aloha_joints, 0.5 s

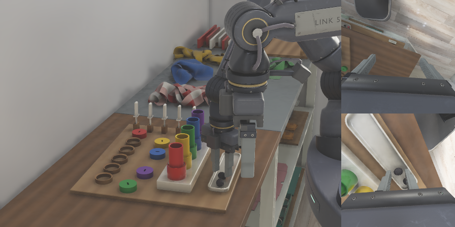R joints -20 40 -3 115 -31 35 -4, 393 -95 45, 0 0 -100, -75 67 0, 33. L joints 10 -1 -3 91 -20 85 -12, 361 381 325, 0 0 -100, 0 100 0, 110. Torso joints 586. Base. Camera 416 1267 758, 8 -92 -37, -100 -7 -2
[0.174, -0.015, -0.050, 1.594, -0.342, 1.487, -0.208, 1.00, -0.351, 0.702, -0.058, 2.012, -0.538, 0.607, -0.065, 0.30, 0.586, 0.000, 0.000, 0.000]

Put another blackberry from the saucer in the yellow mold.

[0.174, -0.015, -0.050, 1.594, -0.342, 1.488, -0.208, 1.00, -0.350, 0.724, -0.067, 2.012, -0.546, 0.585, -0.058, 0.24, 0.586, 0.000, 0.000, 0.001]
